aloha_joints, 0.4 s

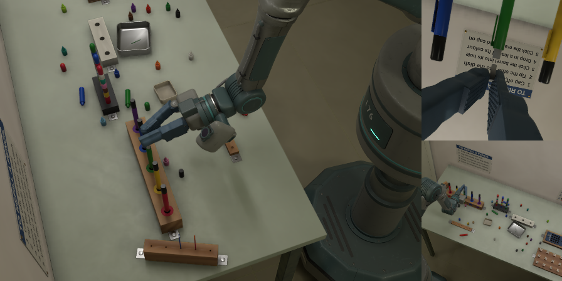R joints 5 52 115 -12 -64 7, 739 -9 181, 97 12 -23, -10 99 7, 5. Torso joints 235. Base. Camera 755 701 1217, -13 -54 -83, -97 24 -1
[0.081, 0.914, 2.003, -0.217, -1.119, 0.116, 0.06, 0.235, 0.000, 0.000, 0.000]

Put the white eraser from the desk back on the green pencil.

[0.078, 0.954, 2.003, -0.193, -1.214, 0.081, 0.00, 0.235, 0.000, 0.000, 0.000]
